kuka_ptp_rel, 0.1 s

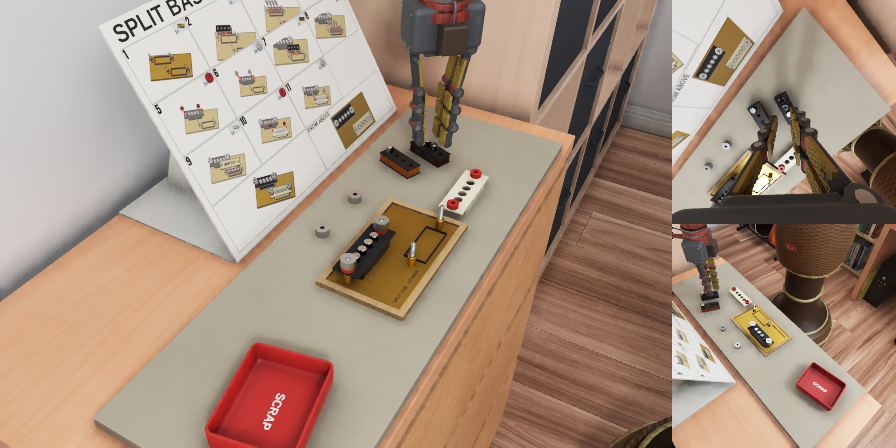R joints 1 29 34 82 0 35 -125, 633 -13 847, 0 0 -100, -84 -55 0, 20. Torso joints 245. Camera 481 785 1335, 26 -73 -63, -94 -34 0

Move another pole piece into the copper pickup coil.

PTP_REL {A1 0.08, A2 -0.03, A3 0.05, A4 0.11, A5 0.00, A6 -0.11, A7 -0.08}
